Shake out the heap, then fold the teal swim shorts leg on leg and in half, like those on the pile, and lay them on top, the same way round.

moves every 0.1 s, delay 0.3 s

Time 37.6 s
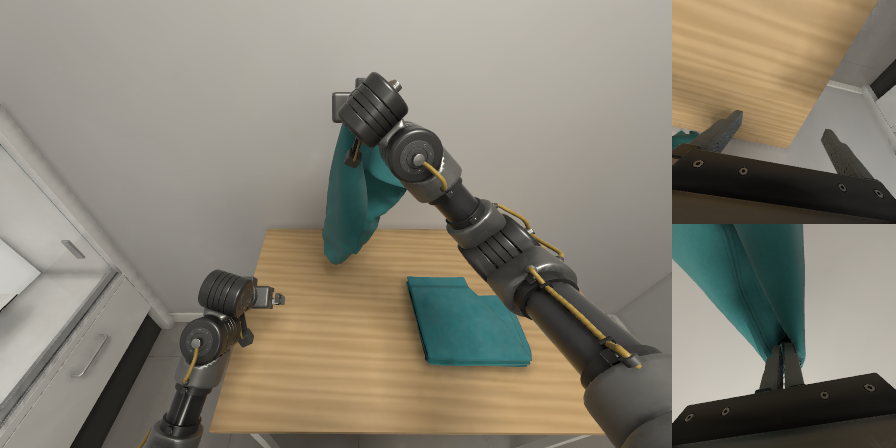C542 R512546396500526597400500500004e567582324 L449653346500588547400500501110e428646257 E500542

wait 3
L499499501501500500500
L497497506503500501500
L494495513507500501500
L491492520511501502500
L489488526515502502500
L488483531519504503500
L488479534522505502500
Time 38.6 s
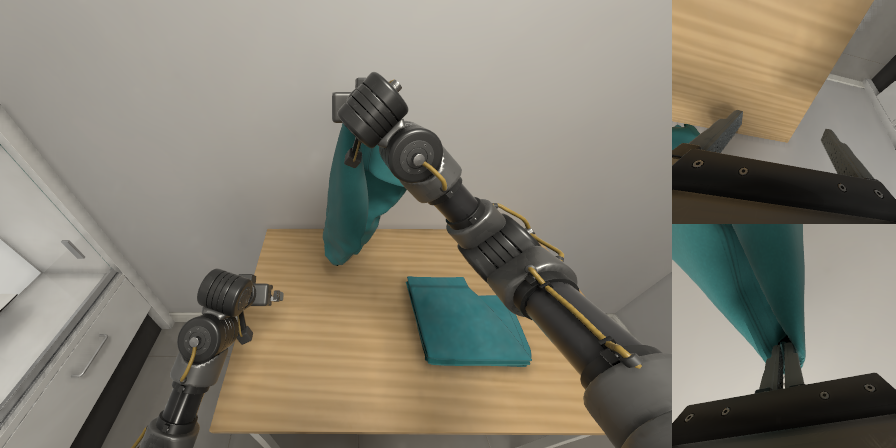C542 R512546396500526597400500500004e567582324 L447652349499585552400499501110e426646258 E500542

L490475535524507501500e461490504
L493471533525510500500e459488504
L497469529524513499500e456485503
L501469523523516498500e453481503
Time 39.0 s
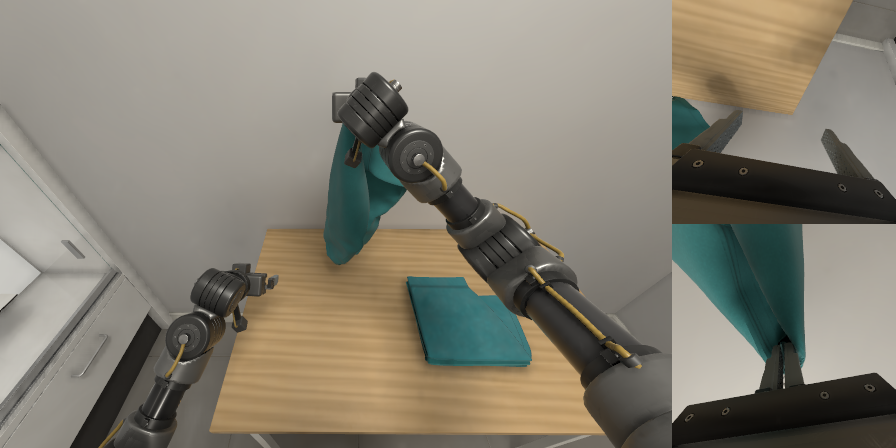C542 R512546396500526597400500500004e567582324 L443645362500569572400495505110e415644260 E500542

L504469516522519496500e451477502
L507473507519521495500e452475501
L508476500515523495500e454473500
L508480493512524494500e456471500
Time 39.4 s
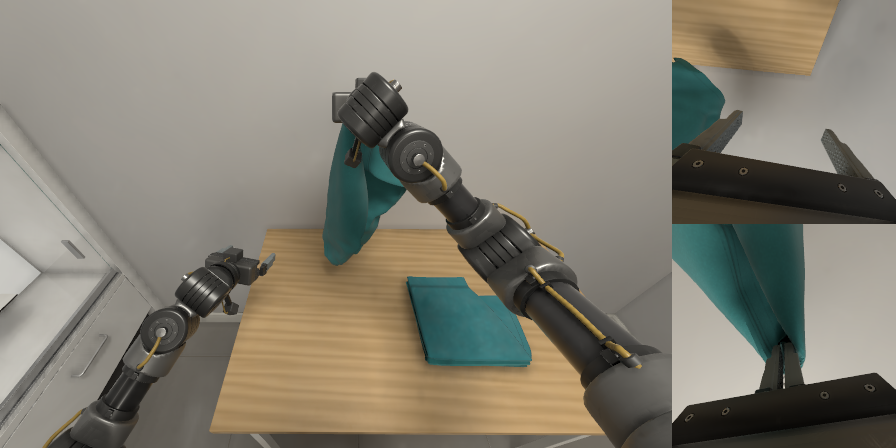C542 R512546396500526597400500500004e567582324 L442635372513546588402492518110e398638262 E500542

L506484486508524494500e459470499
L505487481505523494500e462470498
L503490478502521495500e468472498
L500493478501518495500e473474497
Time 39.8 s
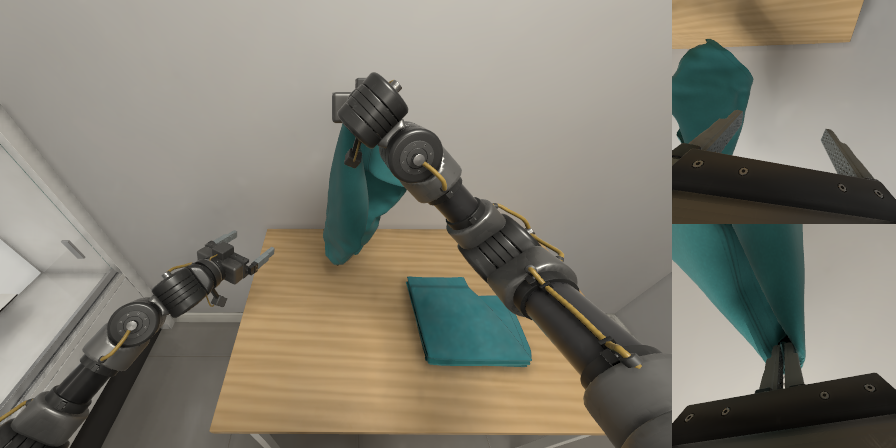C542 R512546396500526597400500500004e567582324 L445626373541526588410492544110e381628262 E500542

L498495479499516496500e477477497
L498496482499513497500e482481498
L498496486498510498500
L499498491499506498500
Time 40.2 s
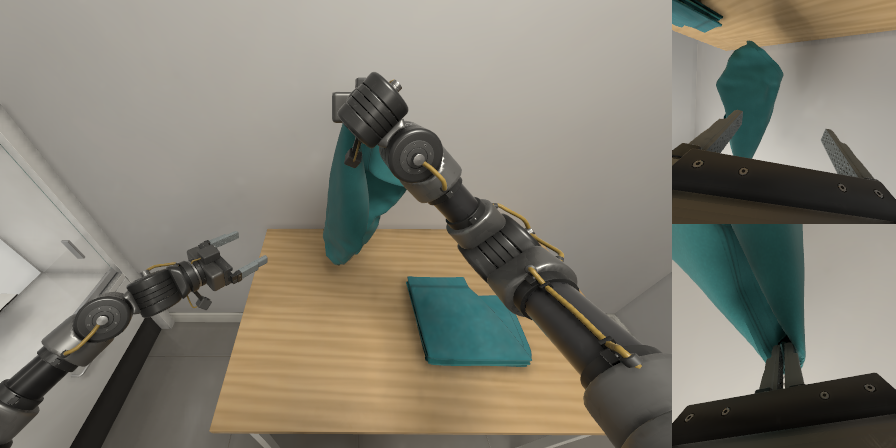C542 R512546396500526597400500500004e567582324 L445622365567518572427497569110e368617261 E500542

L499498495
L500500498500501500500
hold
hold
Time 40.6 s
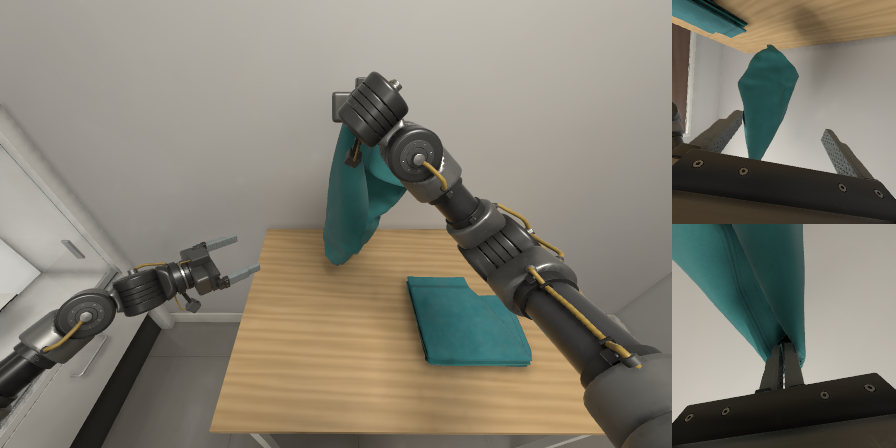C542 R512546396500526597400500500004e567582324 L445620360576517563436500577110e362611261 E500542

hold
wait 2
Re494502499
hold
hold
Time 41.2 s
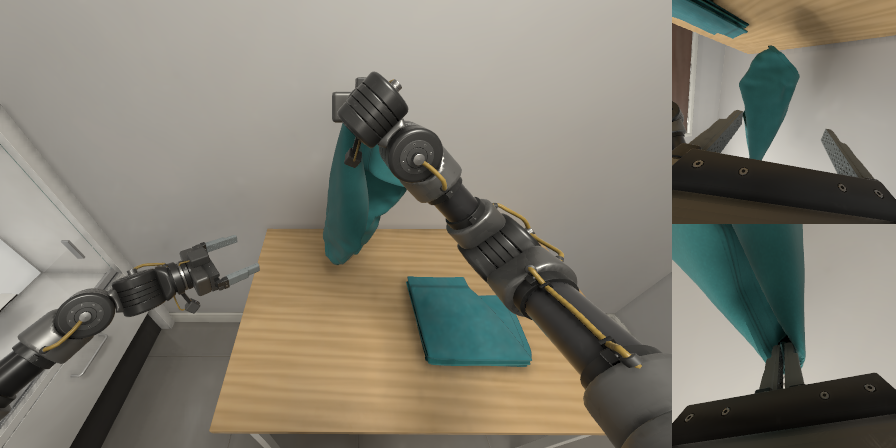C542 R512546396500526597400500500004e567582324 L445620360576517563436500577110e362611260 E500542

Re492500499
R500499499500499499500
R501499498501496493500
R501501497501493487500
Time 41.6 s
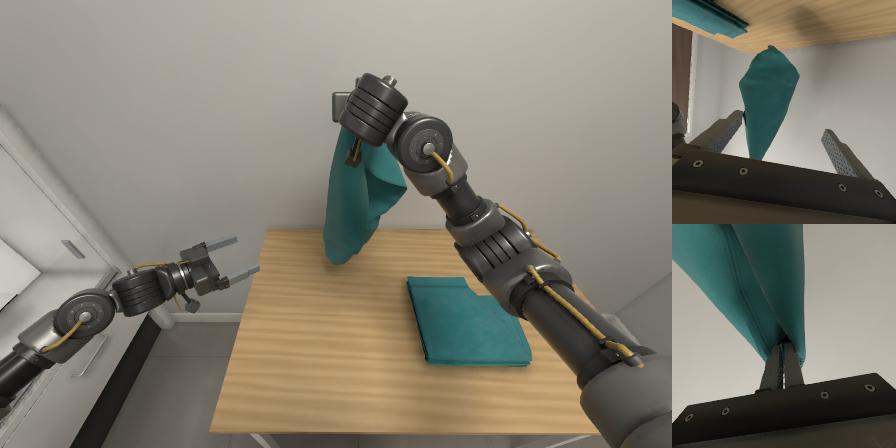C542 R512546396500526597400500500004e566583324 L445620360576517563436500577110e362611260 E500542

R502500497502490483500
R502500497502490482500
R502500497503489481500
R501500497503490481500
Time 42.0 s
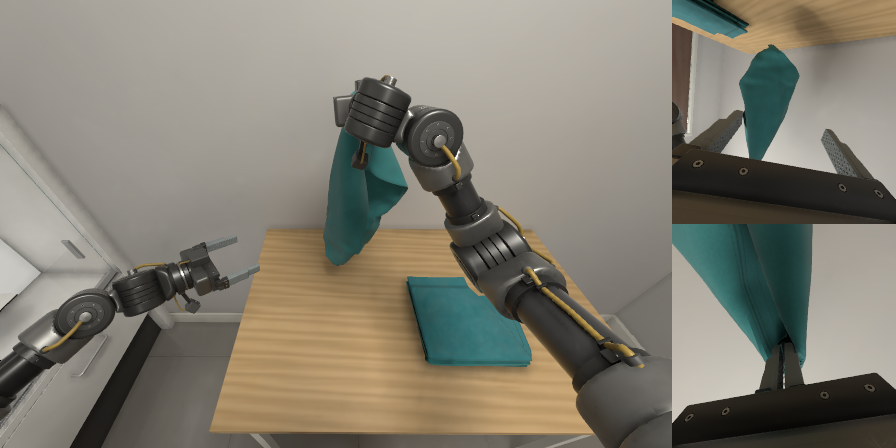C542 R512546396497525597401511494004e564584324 L445620360576517563436500577110e362611260 E500542

R501500497504490481500e496506497
R501501496504490482500
R502500496504490482500e495505498
R501500497504490482500e495504496
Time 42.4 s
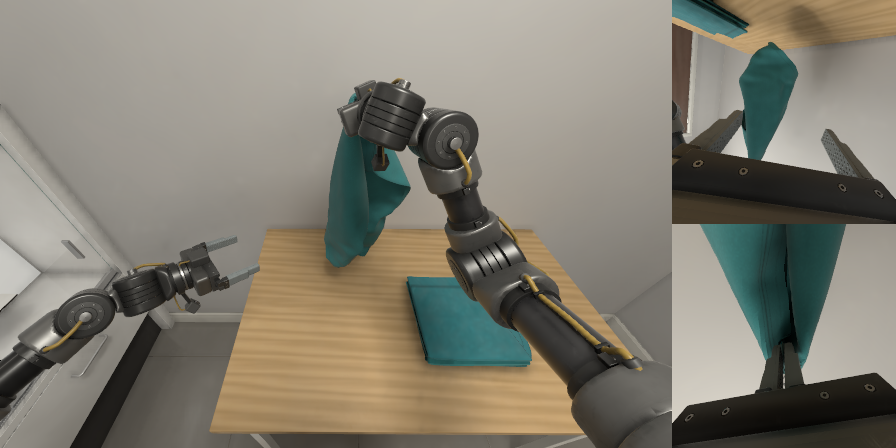C542 R512547395489524596409536481004e563588322 L445620360576517563436500577110e362611260 E500542

R501500497505490482500
R501501496505490482500e500502499
R502500496505490482500e500500501
R502500497505490482500
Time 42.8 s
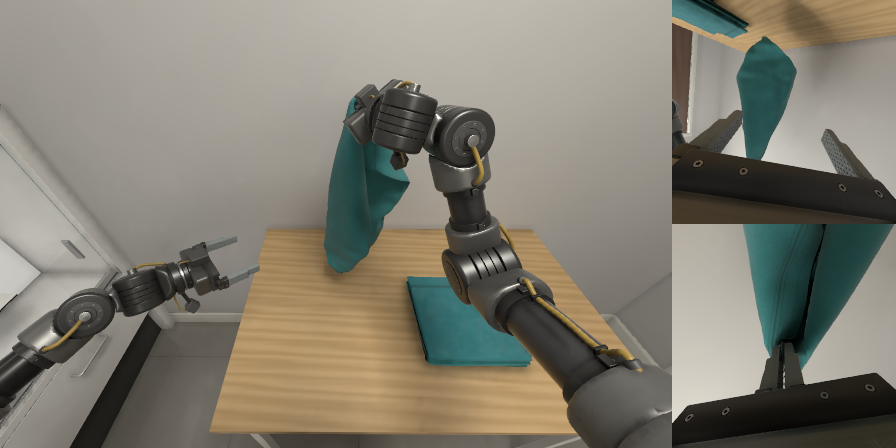C542 R513547394482523596424559472004e561590321 L445620360576517563436500577110e362611261 E500542

R501501497506490482500
R502500497507490483500e522493502
R502501496507490483500
R502500496507490483500 L501499499
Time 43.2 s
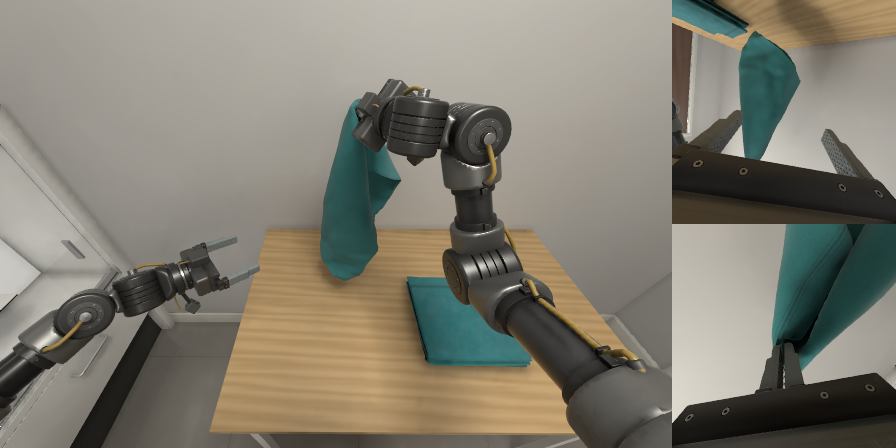C542 R513548393474522594445577467004e561591321 L445621360576517563436500577110e362611260 E500542

R501500496507490483500
R501500496508490483500
R501501496509490483500
R502501496509490484500
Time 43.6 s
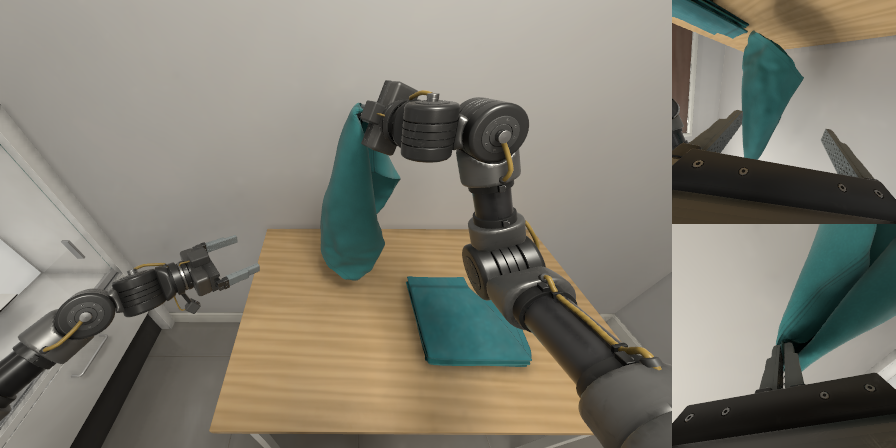C542 R514548392468520593466589469004e569589322 L445620359576517563436500577110e362611260 E500542

R502500496509491484500
R502500496509491484500
R501500496510491484500
R501500496510490484500
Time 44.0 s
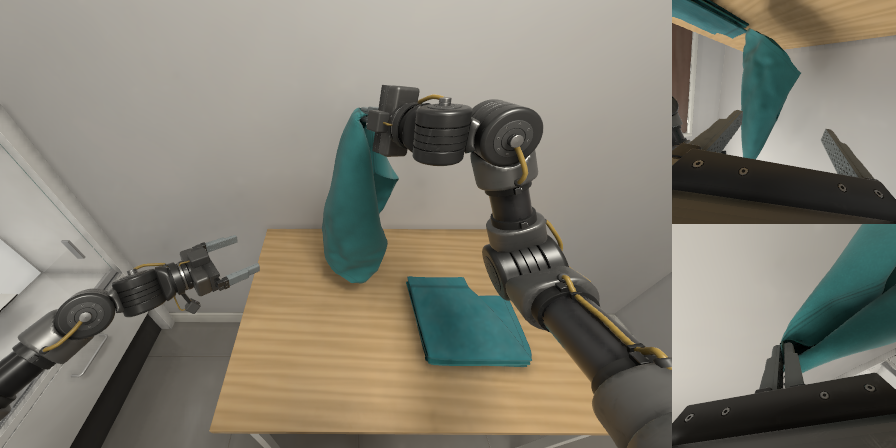C542 R514549390459518589495597477004e578588321 L445620359576517563436500577110e362611260 E500542

R502500496511490484500
R502500496511491485500
R502501496511491485500
R501500496511491485500
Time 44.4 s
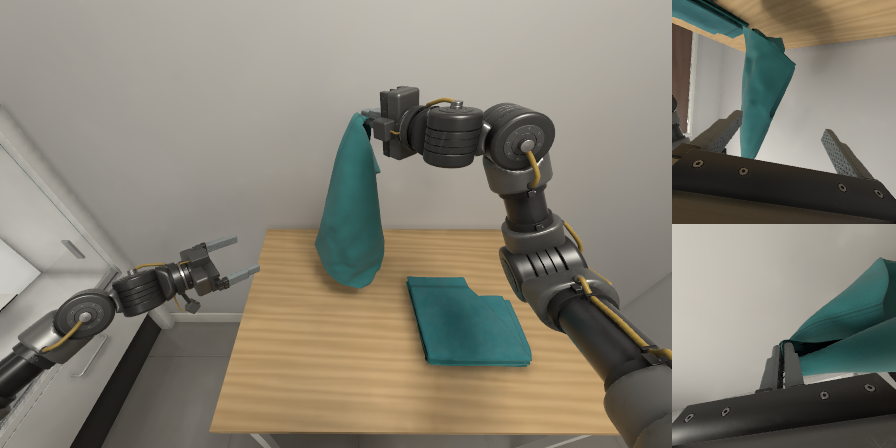C542 R515549389453517587516598489004e585588320 L445620359576517563436500577110e362611260 E500542

R502500496511491485500
R501500496512491486500
R502500496512491486500
R502501496513491486500
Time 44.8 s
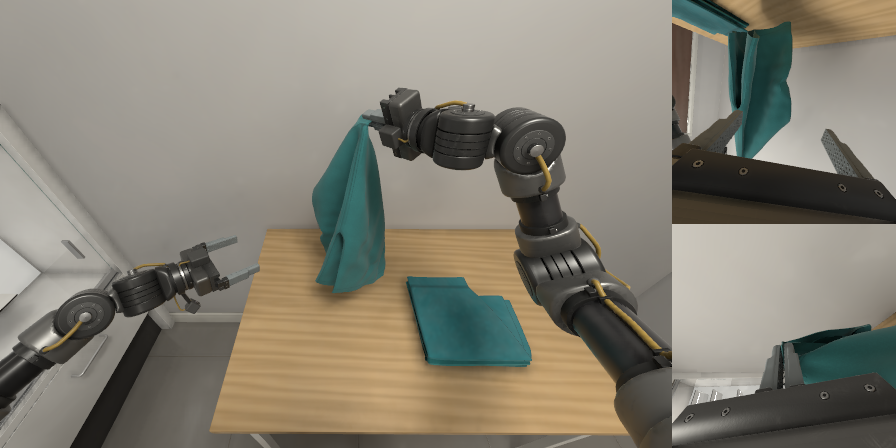C542 R515550388445516582539592509004e590588318 L445620359576517563436500577110e362611260 E500542

R502501496513492486500
R501501496513492487500
R501500496513492487500
R502500496514491487500
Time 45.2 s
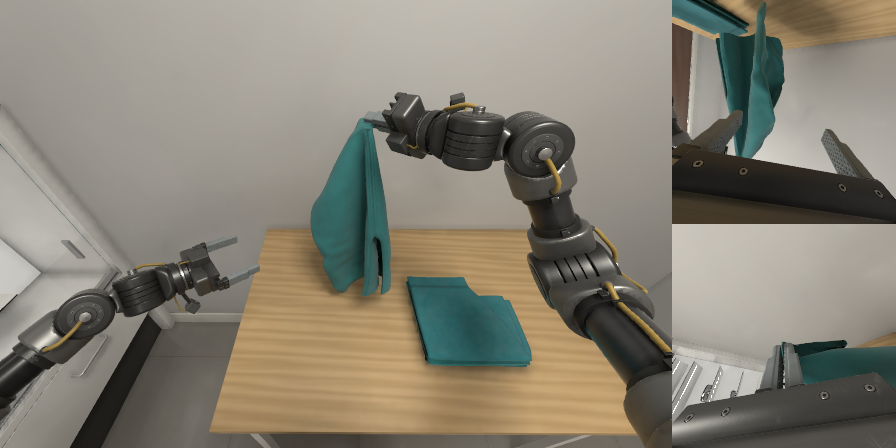C542 R516550386439514578554579528004e595588316 L445620359576517563436500577110e362611260 E500542

R502500495514491487500
R502501496514492487500
R502500496514492488500
R501500496515492488500
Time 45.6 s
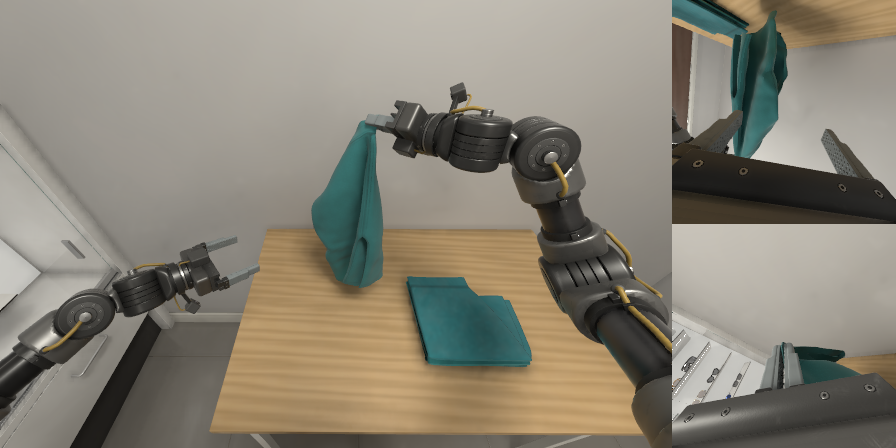C542 R516551385432512573563561548004e600588315 L445620359576517563436500577110e362611260 E500542

R502500496515492488500
R501500495516492489500
R502500495516492489500
R502501495516492489500
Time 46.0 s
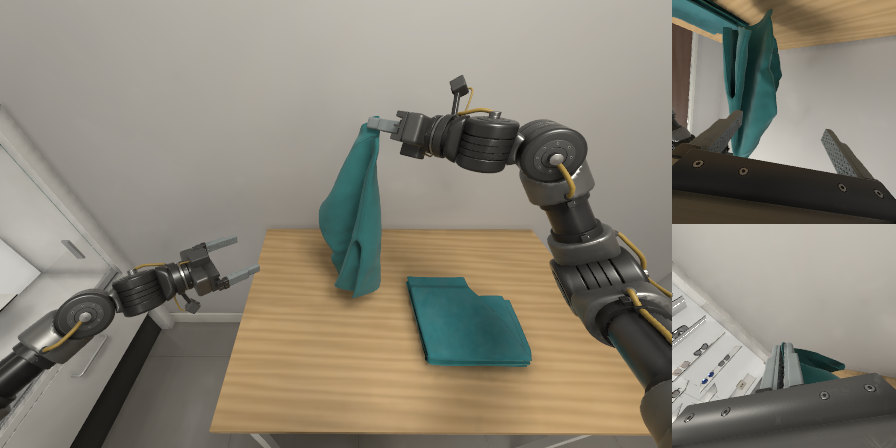C542 R517551384428511568566542563004e603588313 L445620359576517563436500577110e362611260 E500542

R502500496516492489500
R501501496515492490500
R501500497510495494500
hold
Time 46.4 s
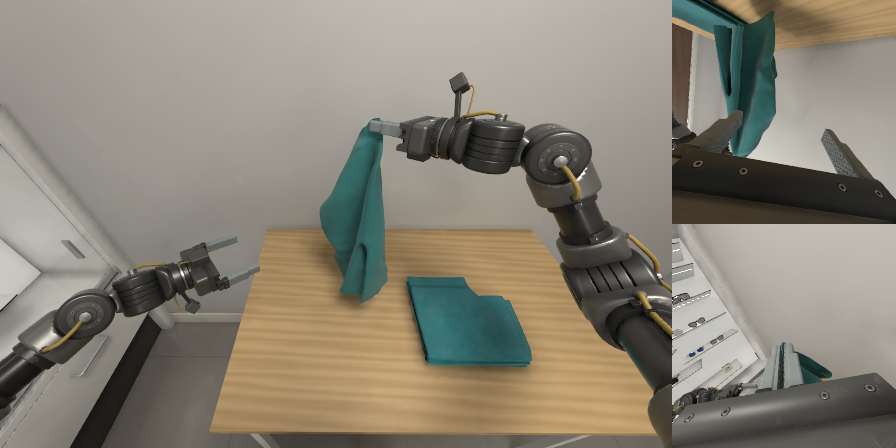C542 R518552382422509561562514577004e607588311 L445620359576517563436500577110e362611260 E500542

R500499499501499500500
hold
hold
hold
